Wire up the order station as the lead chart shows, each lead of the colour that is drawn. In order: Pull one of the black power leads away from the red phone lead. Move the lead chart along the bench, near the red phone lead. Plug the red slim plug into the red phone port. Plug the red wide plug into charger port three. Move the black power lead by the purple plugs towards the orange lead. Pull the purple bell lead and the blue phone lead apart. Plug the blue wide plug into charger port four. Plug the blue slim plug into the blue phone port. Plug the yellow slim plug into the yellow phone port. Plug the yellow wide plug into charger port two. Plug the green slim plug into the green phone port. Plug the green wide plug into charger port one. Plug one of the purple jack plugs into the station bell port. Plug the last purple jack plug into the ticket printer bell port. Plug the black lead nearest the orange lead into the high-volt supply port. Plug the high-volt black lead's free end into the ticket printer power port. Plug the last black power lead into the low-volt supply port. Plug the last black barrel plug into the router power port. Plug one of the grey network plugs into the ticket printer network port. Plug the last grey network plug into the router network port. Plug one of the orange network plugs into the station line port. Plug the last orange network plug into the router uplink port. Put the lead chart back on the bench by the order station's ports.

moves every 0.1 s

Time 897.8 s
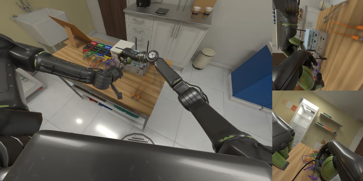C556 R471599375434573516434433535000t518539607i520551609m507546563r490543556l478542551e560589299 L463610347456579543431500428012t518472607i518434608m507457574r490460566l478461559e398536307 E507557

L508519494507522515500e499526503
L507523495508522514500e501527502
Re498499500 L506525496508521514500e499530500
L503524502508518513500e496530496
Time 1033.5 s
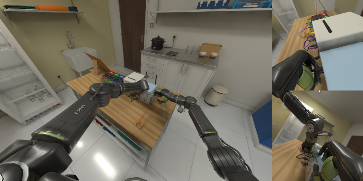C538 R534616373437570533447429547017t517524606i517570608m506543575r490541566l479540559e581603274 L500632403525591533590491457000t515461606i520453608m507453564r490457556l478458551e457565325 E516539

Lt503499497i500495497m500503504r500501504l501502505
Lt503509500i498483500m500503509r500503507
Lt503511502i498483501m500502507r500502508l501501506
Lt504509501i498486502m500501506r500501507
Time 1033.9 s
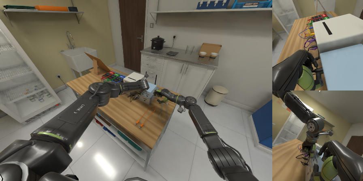C538 R534616373437570533447429547017t517524606i517570608m506543575r490541566l479540559e581603274 L500631403525591534590491457010t517471607i518437608m507456571r490460564l479461557e457565325 E516539

Lt501504499i499495500m499500504l500501502
Lt500500499l500500502
Lm500500501l500500501
L498498496500502501500i500501500r500500499
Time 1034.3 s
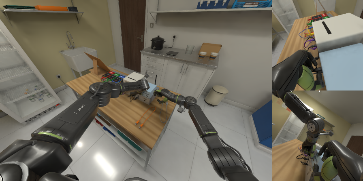C538 R533616373436570533447429547017t517524606i517570608m506543575r490541566l479540559e581603274 L500631403525591533590491456012t518473607i517434607m506456574r490460567l479461560e457565325 E516539

L498497495500504502500r500500499
L498498497
Lt500499500
hold
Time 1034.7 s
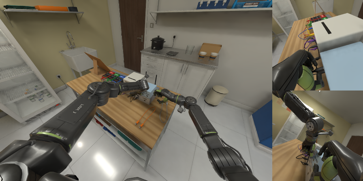C538 R533616373437570533447429547017t517524606i517570608m506543575r490541566l479540559e581603274 L500631402524592532588493454011t518472607i517434607m506456574r490460566l479461560e455564325 E516539

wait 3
L500499498
L500501498
hold
hold
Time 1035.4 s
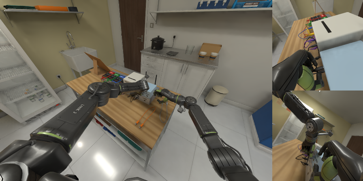C538 R533616373436570533447429547017t517524606i517570608m506543575r490541566l479540559e581603274 L500632402524592532588493454011t518472607i517434607m506456574r490460566l479461560e456565325 E516539

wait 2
L499497499
Lt500495500i501505501
L499497498
Li501505500
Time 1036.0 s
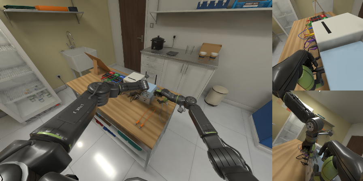C538 R533616373436570533447429547017t517524606i517570608m506543575r490541566l479540559e581603274 L500631402524592532588493454006t518468607i518438608m506456574r490460566l479461560e455564325 E516539

Li500506500
Li500506500
L500499499t500498500i501505500
Lt500501499i501501499
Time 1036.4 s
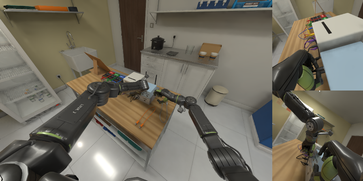C538 R533616373436570533447429547017t517524606i517570608m506543575r490541566l479540559e581603274 L500631402524592532588493454002t518467607i519444609m506456574r490460566l479461560e455564325 E516539

Lt500497498i501504497m500500499r500500499l500500499
Lt501494497i501507496m500500497r500500497l500500497
Lt501493497i501508496l501500497
Lm500500497r500500497
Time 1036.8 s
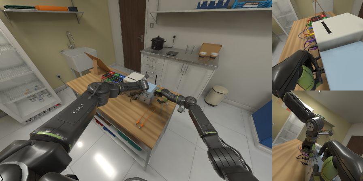C538 R533616373437570533447429547017t517524606i517570608m506543575r490541566l479540559e581603274 L500631402524592532588493454000t518465606i519445608m506456571r490460563l479461557e455564325 E516539

Lt500494497m500500497r500500497l501499498
Lm500500497l501500498
Lt500493497i501508496m500500497r500500497l500500498
Lm500500497r500500497l500500498
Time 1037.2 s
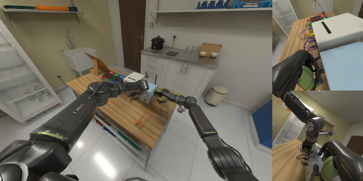C538 R533616373436570533447429547017t517524606i517570608m506543575r490541566l479540559e581603274 L500631402524592532588493454000t517465606i519445608m507456568r490460560l479460554e455564325 E516539

Lt501491496i502510495m500500497l500500498
L500498499t502485492i503515491r500499498l500499498
L501498500t503479487i505520486m500499498
L502498500m500499498
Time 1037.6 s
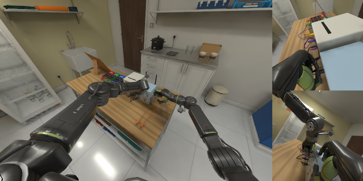C538 R534616373437570533447429547017t517524606i517570608m506543575r490541566l479540559e581603274 L500631402524592532588493454000t517465606i519446608m507456564r490459558l479459552e456564325 E516539

L503497501499500500500r500499499l500499499
L503497501t503479487
L504498502500499499500m500500499l500499499
L504498502r499499499
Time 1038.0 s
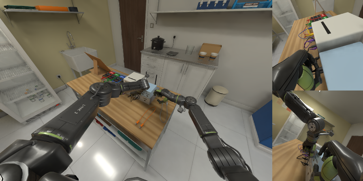C538 R534616373437570533447429547017t517524606i517570608m506543575r490541566l479540559e581603274 L501631403524592531589492455000t516464606i519446608m507455563r490459557l478458551e458565325 E516539

L503498502
L503497502
L503497502
hold
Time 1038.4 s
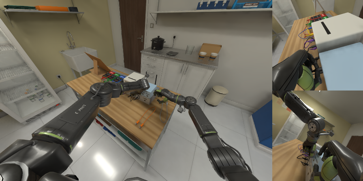C538 R534616374437570533447429547017t517524606i517570608m506543575r490541566l479540559e581603274 L501631404524592531589492455000t515464606i519445608m507455563r490458556l478458551e459565325 E516539

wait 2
L504497501
L505497502
hold
L504497501
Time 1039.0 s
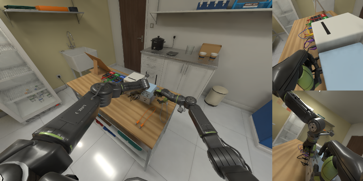C538 R534616374437570533447429547017t517524606i517570608m506543575r490541566l479540559e581603275 L501631404524592531589492455000t515464606i519445608m507455563r490458556l478458551e459565325 E516539

L503498500
L501498498500500500500
L500498497
L499498497
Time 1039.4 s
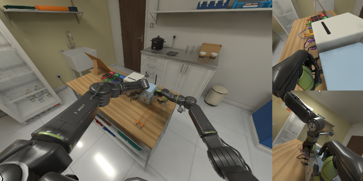C538 R534616373436570533447429547017t517524606i517570608m506543575r490541566l479540559e581603274 L500631403524592531589491455000t516464606i519446608m507455563r490458556l478458551e457565325 E516539

L499498496
hold
Lt504479486i505521485r500499499
L500498498i505520485
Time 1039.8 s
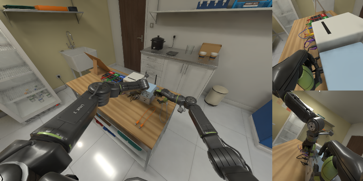C538 R533616373436570533447429547017t517524606i517570608m506543575r490541566l479540559e581603273 L500631402524592531589491455000t516465606i519446608m507455563r490458556l478458551e456564325 E516539

Lt503484491i503514490m500500503r500500501l500501501
Lt502495498i501502496m500501506r500501504l501501503
Lt501503500i499492499m500501510r500502508l501503506
Lt501505500i499491500m500501508r500501505l501502507
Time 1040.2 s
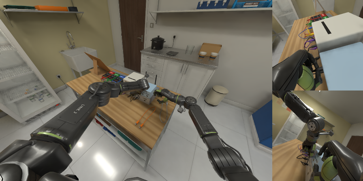C538 R533616373437570533447429547017t517524606i517570608m506543575r490541566l479540559e581603274 L500631402524592531589491455000t517465606i519443607m507456569r490459560l479460554e457564325 E516539

L499499499t500505501i498492501m500500502
Lt500503500m500500502r500500502
Li500499500l500500501
L499497498i500501500r500500502l500500501
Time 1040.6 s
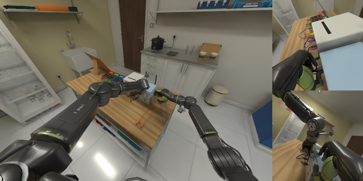C538 R533616373436570533447429547017t517524606i517570608m506543575r490541566l479540559e581603274 L500631402524592531589491455008t517470606i517435608m507457573r490459564l479461559e457564325 E516539

L497492496r500500502
L494486493
L491485488
L490486485t500499500
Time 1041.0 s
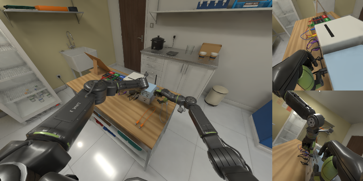C538 R533616373436570533447429547017t517524606i517570608m506543575r490541566l479540559e581603274 L498627400524592531589492455008t517470606i518436608m507457574r490459566l479461560e451561326 E516539

L489487484e482488502
L489488484
L490490486
L493492489
